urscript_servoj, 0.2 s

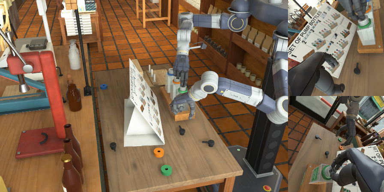R joints 32 85 -89 97 87 -52 -6, 467 12 188, 3 2 -100, 35 94 3, 11, tips 15 33 124, 24 58 125, 6 59 125, -10 43 56, -22 42 51. L joints 55 59 -68 86 75 -75 -30, 536 218 144, 0 -1 -100, -64 77 0, 57, tips 15 -11 124, 24 -83 126, 7 -83 126, -10 -40 66, -21 -39 60. Torso joints 601. Base. Camera 908 1175 861, -17 -84 -52, -98 21 -2
servoj([0.5551, 1.4778, -1.5617, 1.6915, 1.5206, -0.9144, -0.1049]) # right
rq_move(226) # right
set_thumb([0.015, 0.033, 0.124]) # right
set_index([0.024, 0.058, 0.125]) # right
set_middle([0.006, 0.059, 0.125]) # right
set_ring([-0.010, 0.043, 0.056]) # right
set_little([-0.022, 0.042, 0.051]) # right
servoj([0.9558, 1.0378, -1.1824, 1.5034, 1.3079, -1.3004, -0.5198]) # left
rq_move(102) # left
set_thumb([0.015, -0.011, 0.124]) # left
set_index([0.024, -0.083, 0.126]) # left
set_middle([0.007, -0.083, 0.126]) # left
set_ring([-0.010, -0.040, 0.066]) # left
set_little([-0.021, -0.039, 0.060]) # left
set_torso([0.601])
set_base([0.000, 0.000, 0.0000])

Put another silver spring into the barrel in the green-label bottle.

servoj([0.5542, 1.4753, -1.5712, 1.6908, 1.5162, -0.9045, -0.1038]) # right
rq_move(255) # right
set_thumb([0.015, 0.043, 0.121]) # right
set_index([0.023, 0.054, 0.124]) # right
set_middle([0.006, 0.053, 0.123]) # right
set_little([-0.021, 0.041, 0.051]) # right
servoj([0.9554, 1.0396, -1.1812, 1.5039, 1.3091, -1.3019, -0.5186]) # left
rq_move(101) # left
set_thumb([0.015, -0.010, 0.124]) # left
set_little([-0.022, -0.040, 0.059]) # left
set_torso([0.600])
